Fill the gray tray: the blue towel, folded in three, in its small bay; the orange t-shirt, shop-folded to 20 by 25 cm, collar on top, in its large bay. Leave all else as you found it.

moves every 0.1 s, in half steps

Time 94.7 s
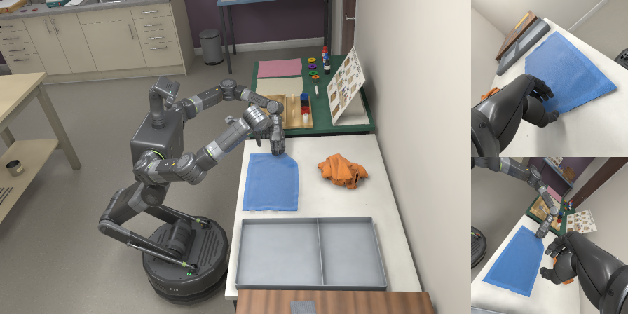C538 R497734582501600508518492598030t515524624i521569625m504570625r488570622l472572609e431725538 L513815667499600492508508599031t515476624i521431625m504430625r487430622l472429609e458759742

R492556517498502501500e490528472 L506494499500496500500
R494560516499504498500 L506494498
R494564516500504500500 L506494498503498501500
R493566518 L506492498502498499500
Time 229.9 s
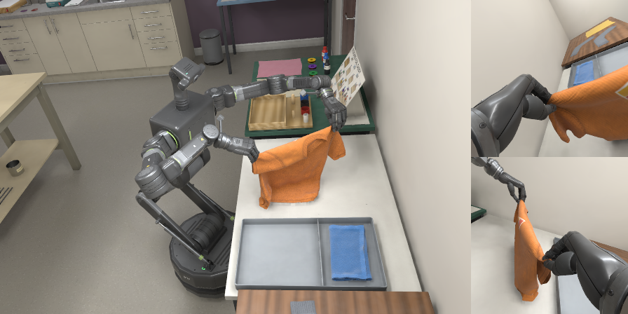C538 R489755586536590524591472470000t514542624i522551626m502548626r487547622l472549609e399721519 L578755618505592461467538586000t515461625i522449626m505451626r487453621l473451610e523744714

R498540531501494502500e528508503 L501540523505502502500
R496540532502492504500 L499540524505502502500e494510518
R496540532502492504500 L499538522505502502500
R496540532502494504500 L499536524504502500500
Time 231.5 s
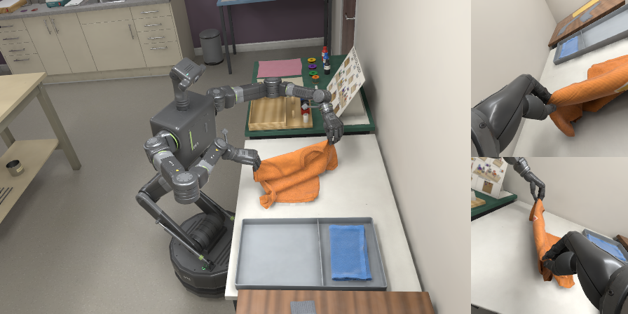C538 R487788612523592531597480486000t514542624i522551626m502548626r487547622l472549609e425737525 L579788638499597474469525592000t515461625i522449626m505451626r487453621l473451610e518755726

R494538533499494503500 L495538528505500502500
R494540533499492503500 L497538528504502500500e492502512
R494538533502492504500 L496538526504502500500
R495538535502494504500 L498536525505502502500
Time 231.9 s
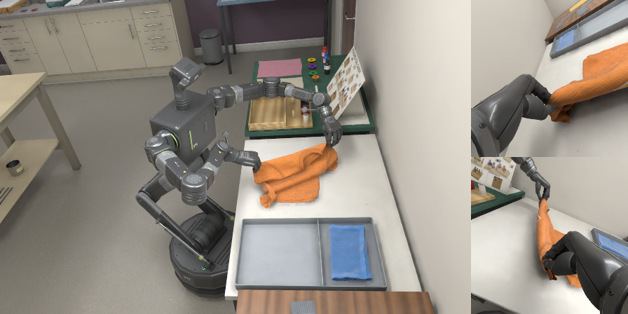C538 R487796619519593533598483491000t514542624i522551626m502548626r487547622l472549609e431743529 L578796644498597477470522593000t515461625i522449626m505451626r487453621l473451610e516755729

R494540533500496504500e534526523 L496538526507502501500
R495538535500494504500 L497536528507500501500
R495538535500494504500 L497536528507500501500
R493538535500494504500 L497536528505500502500
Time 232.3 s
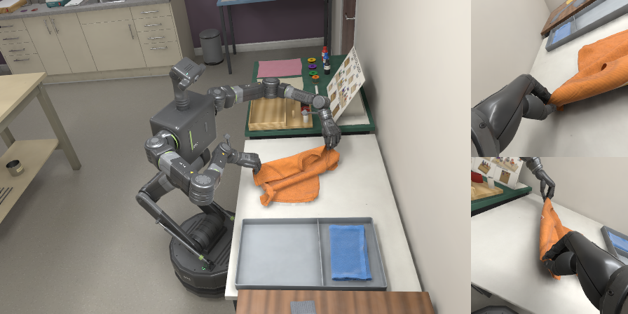C538 R486804626515593533599486495000t514542624i522551626m502548626r487547622l472549609e437749534 L578804650497598481470517594000t515461625i522449626m505451626r487453621l473451610e515757731

R493538534500496504500 L494538527505502502500
R495536535502496506500 L495536528507502501500
R495536535502494506500e523526529 L494536527507502501500
R494536533500494504500e523522527 L497534528505500502500
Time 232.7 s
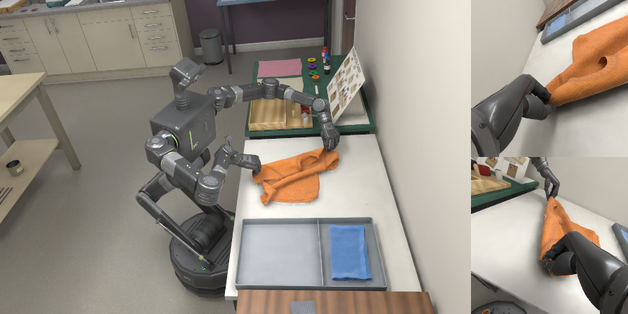C538 R485812633510593534599490498000t514542624i522551626m502548626r487547622l472549609e442755539 L577812655495599485471513595000t515461625i522449626m505451626r487453621l473451610e514759732

R495530528500496504500e521516524 L497528523504500500500
R494520522 L496520517504500500500
R496510510501498502500 L497510508
hold
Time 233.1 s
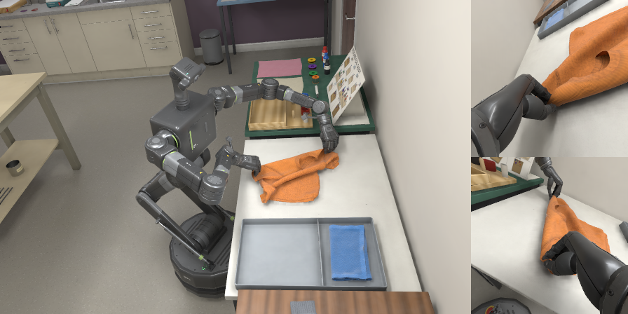C538 R484816637508594534600491500000t514542624i522551626m502548626r487547622l472549609e445758543 L577816658495599488470510595000t515461625i522449626m505451626r487453621l473451610e513760733

L497496499
hold
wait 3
R498498496 L498496496
hold
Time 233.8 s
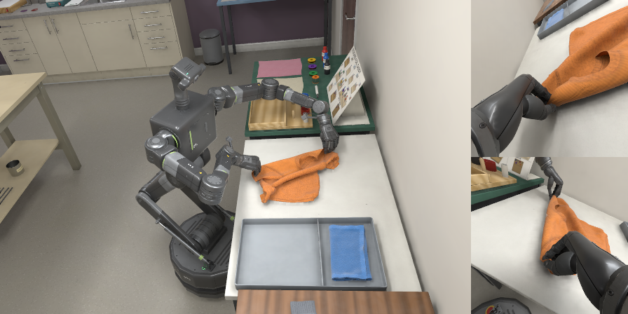C538 R484816636508594534600492500000t514542624i522551626m502548626r487547622l472549609e444758542 L577816658495599488471510595000t515461625i522449626m505451626r487453621l473451610e513760733

hold
L497496499
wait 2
Rt505529485i498482492m503492495r500502500l500502501
Rt503509495i499498498m501505499r499512501l498511502
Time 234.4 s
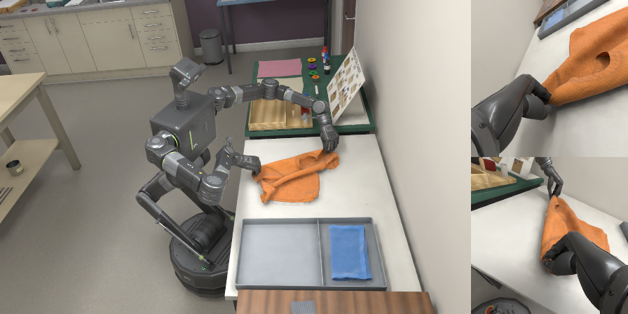C538 R485816636508594534600492500000t514542624i522551626m502548626r487547622l472549609e444758542 L577816658495599488471510595000t515461625i522449626m505451626r487453621l473451610e513760733

Rt502485500i500515500m501518500r499521501l499522501
Rt501476501i501522500m501520500r500523500l501524500
Rt501474501i500522499m501516499r501515499l502515499
Rt500486500i500512499m501512499r501508499l502508499
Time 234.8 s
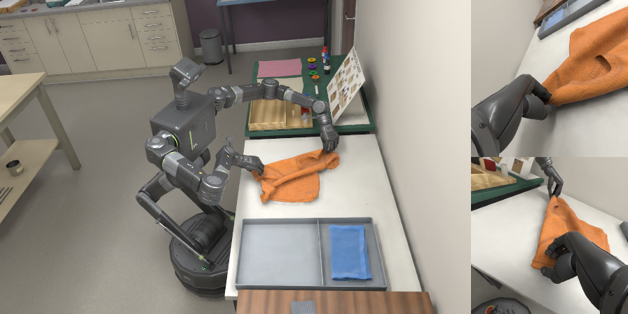C538 R485816636508594534600492500032t515523624i521571626m504568626r487571622l472574610e444758542 L577816658495599488471510595000t515461625i522449626m505451626r487453621l473451610e513760733

Rt500496500i500503500m500506500
Rt500501500r500502500
Ri500499500
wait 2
R497496499
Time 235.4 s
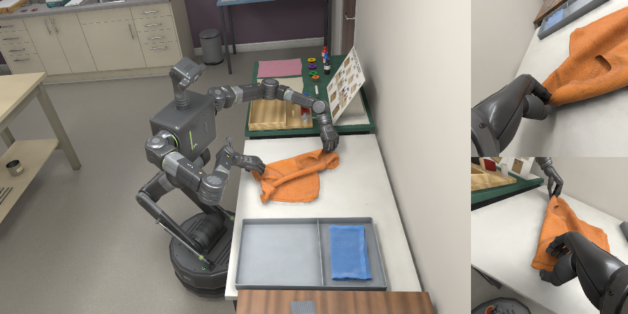C538 R485816636508594534600492500040t515519624i521574625m504574626r488575622l473577609e444758542 L577816658495599488471510595000t515461625i522449626m505451626r487453621l473451610e513760733

R497494499
hold
R496494500
R494492501
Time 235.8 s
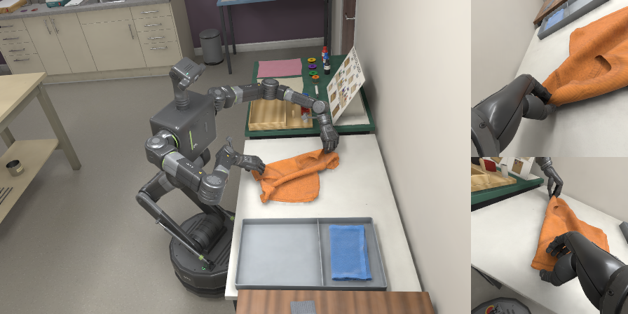C538 R484815636508594534600492500040t515519624i521574625m504574626r488575622l473577609e444758542 L577816658495599488471510595000t515461625i522449626m505451626r487453621l473451610e513760733

R494492501
R494492501
R496488500
R496484500497498499500
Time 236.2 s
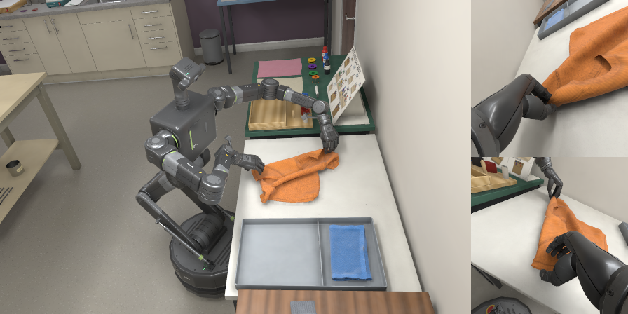C538 R484814636508594534600492500040t515519624i521574625m504574626r488575622l473577609e444757542 L577816658495599488471510595000t515461625i522449626m505451626r487453621l473451610e513760733

R496478502493494499500
R496470502493492499500
R496462502493494499500
R498460501493494499500e511452506
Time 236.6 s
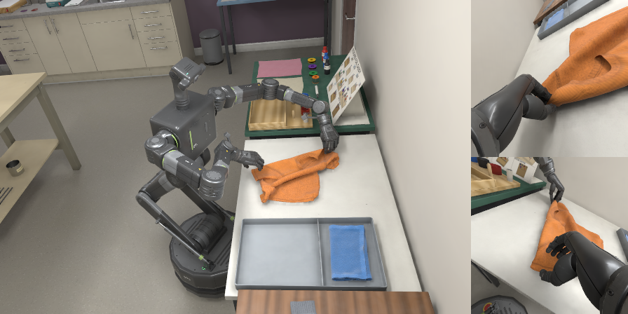C538 R483809636507595530599491504040t515519624i521574625m504574626r488575622l473577609e446752542 L577816658495599488471510595000t515461625i522449626m505451626r487453621l473451610e513760733

R498460501491492499500e511448506
R498460501491488499500
R498460496490482498500
R502462488490476496500
